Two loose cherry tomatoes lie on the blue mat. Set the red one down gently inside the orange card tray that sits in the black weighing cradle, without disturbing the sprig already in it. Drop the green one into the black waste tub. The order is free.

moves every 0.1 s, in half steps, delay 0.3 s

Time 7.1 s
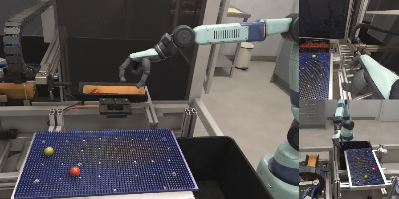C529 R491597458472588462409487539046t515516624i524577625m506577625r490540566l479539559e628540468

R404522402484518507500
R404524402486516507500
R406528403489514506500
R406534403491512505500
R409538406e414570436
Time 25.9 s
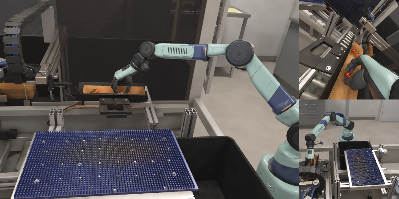C529 R480643524500600500401500487018t515531624i524563625m506565625r490542558l479541553e595576497

Rt500498500i500502500m500502500
R500504500t500496500i500505500m500505500
hold
Ri500503500m500502500r500500501l500500501
Rt500498500r500500502l500499503
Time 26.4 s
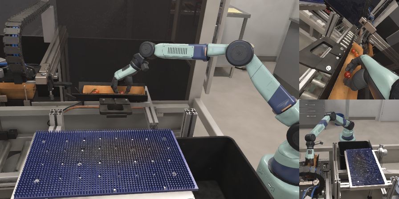C529 R480644524500600500401500487023t515528624i524565625m506567625r490542558l479541553e595576497

Ri500501500l500499504
R500492500t500494500i500506500m500505500r500497504l500500503
R500476500t500494500r500498504l500500502
R500454500r500498503l500500502e506492500
R500428500r500500502
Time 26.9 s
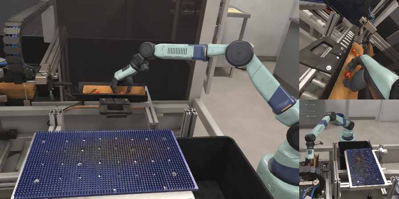C529 R480644524500600500401500487031t515524624i524570625m506570625r490541561l478540556e595576497

R505408498t500490500i500510500m500510500r500500502
R512390496t500489500i500511500m500511500l500499501
R519388491r500501502l501499501
R523396490
R523412490
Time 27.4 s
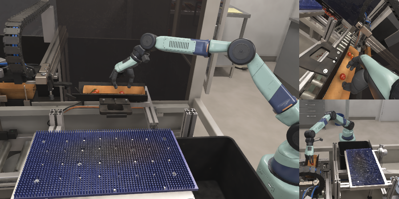C529 R481632524500600500401500487050t515515625i524579626m506580626r490540565l478540558e596574496

R523428492
R518450494
R510472496
hold
hold
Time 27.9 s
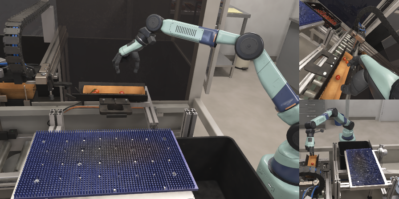C529 R485613522500600500401500487061t515509624i524585625m506585626r490540566l479539559e600567493

hold
hold
hold
hold
hold
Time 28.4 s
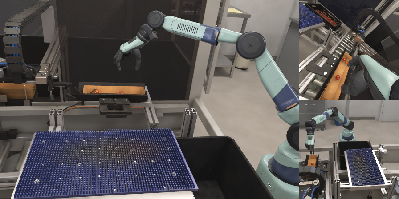C529 R486610522500600500401500487061t515509624i524585625m506585626r490540566l479539559e601565492

hold
hold
hold
hold
hold
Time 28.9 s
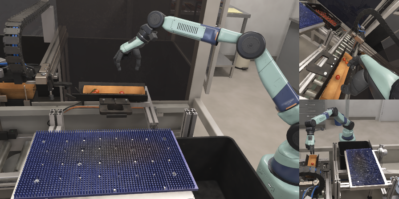C529 R486610522500600500401500487061t515509624i524585625m506585626r490540566l479539559e601565492

done
